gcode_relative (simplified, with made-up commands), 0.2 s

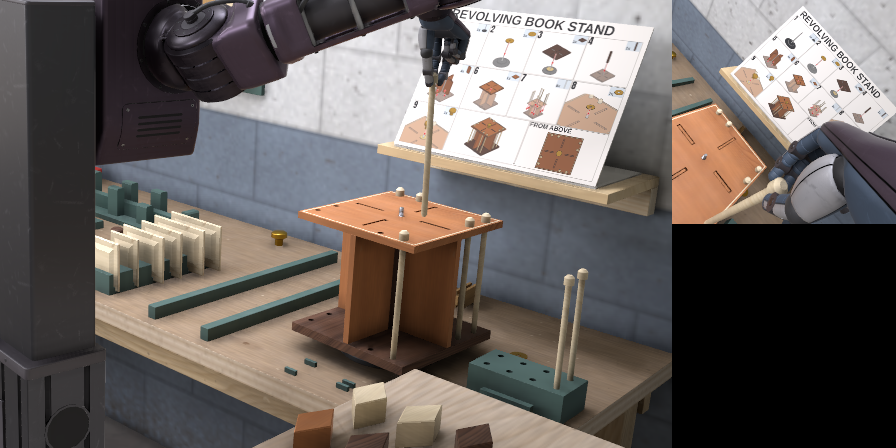R 497 -144 503, 2 1 -100, 95 30 2, 9, tips 13 26 105, 19 48 105, 5 47 105, -8 36 47, -18 36 42. Base. Camera -661 -1161 696, 67 70 -27, 73 -68 6

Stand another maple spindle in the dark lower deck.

G91 G1 X-21.1 Y34.3 Z-8.3 A1.4 B-0.4 C0.3 S0.0
